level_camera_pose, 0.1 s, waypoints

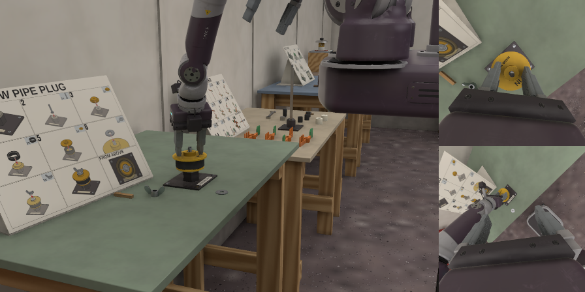R 111 -2 1188, -41 90 14, 82 30 49, 94. L -81 309 1172, -9 94 32, 96 -1 29, 46. Base. Camera 395, 0 25 97, 100 1 0
R528500547459590514582530549094 L480577543491594532596499529046 B500500500

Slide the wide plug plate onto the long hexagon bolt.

L480575543492594532596499529046
